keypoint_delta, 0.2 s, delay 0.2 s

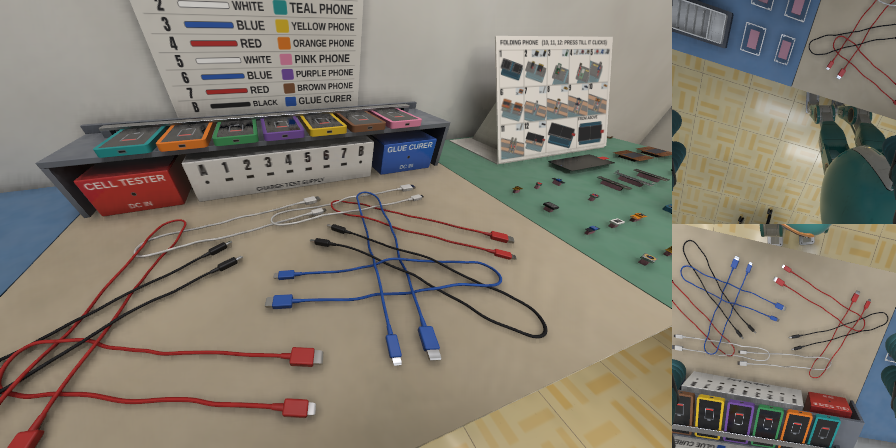R -54 -211 105, 0 100 0, -85 0 -53, 126, tips 0 -75 146, 12 74 147, -12 74 147. L -406 -237 -59, 0 100 0, 85 0 53, 126, tips 0 75 145, 12 -74 147, -12 -74 147. Base. Head -32 39. Camera 253, 0 63 78, 100 0 0

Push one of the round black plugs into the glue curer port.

R503518507485500495515500505t500512500i500488500m500488500 L500500500 B500500500
